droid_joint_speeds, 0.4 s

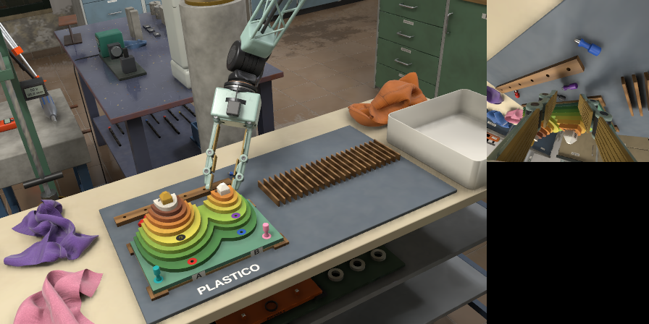R joints -6 67 76 49 60 28, 885 315 59, -22 63 -74, -85 -49 -17, 51. Torso joints 240. Camera 116 1029 751, 59 -62 -52, -75 -65 -9

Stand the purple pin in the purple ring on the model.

[0.07, -0.08, 0.37, 0.60, -0.24, -0.03, 0.86, 0.000]
